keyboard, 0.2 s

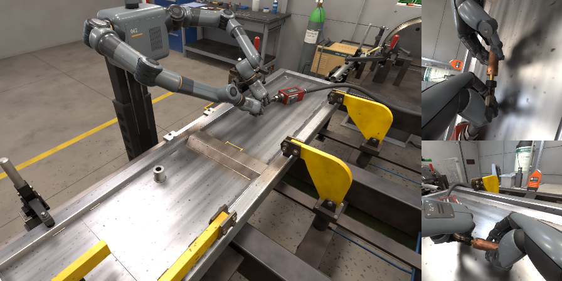R 228 653 1057, 24 78 57, 93 0 -38, 11, tips 14 34 122, 25 64 125, 6 60 124, -14 43 56. L 281 671 1148, 38 88 27, -47 -7 88, 0, tips 16 -38 122, 24 -48 121, 6 -49 122, -14 -58 120. Camera 787, 0 63 78, 100 -1 0

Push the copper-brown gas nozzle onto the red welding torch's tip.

R> x11
